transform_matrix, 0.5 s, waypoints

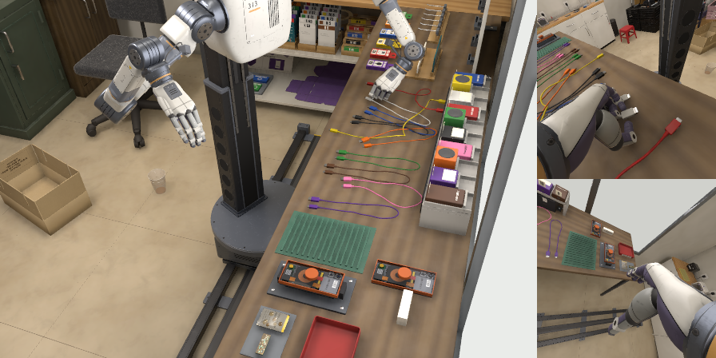R 359 -479 371, 0 0 -100, 100 0 0, 96, tips 15 -12 123, 21 106 124, 4 106 125, -13 107 122, -28 104 102. L 269 425 0, -35 -2 -94, -5 100 0, 13, tips 17 -27 107, 17 -66 108, 7 -44 74, -10 -40 66, -21 -39 60. Base. Camera 1426 -1067 1237, -59 46 -66, 66 75 -6
right matrix: 0.000 1.000 0.001 0.359 1.000 0.000 0.001 -0.479 0.001 0.001 -1.000 0.371; gripper: 0.096; thumb: 0.015 -0.012 0.123; index: 0.021 0.106 0.124; middle: 0.004 0.106 0.125; ring: -0.013 0.107 0.122; little: -0.028 0.104 0.102
left matrix: -0.936 -0.051 -0.349 0.269 -0.047 0.999 -0.020 0.425 0.350 -0.002 -0.937 0.000; gripper: 0.013; thumb: 0.017 -0.027 0.107; index: 0.017 -0.066 0.108; middle: 0.007 -0.044 0.074; ring: -0.010 -0.040 0.066; little: -0.021 -0.039 0.060
base: 0.000 0.000 0.000

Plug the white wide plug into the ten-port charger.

right matrix: -0.001 1.000 0.001 0.360 1.000 0.001 0.000 -0.479 0.000 0.001 -1.000 0.372
left matrix: -0.935 -0.051 -0.350 0.269 -0.048 0.999 -0.016 0.425 0.350 0.002 -0.937 -0.007; little: -0.021 -0.039 0.059
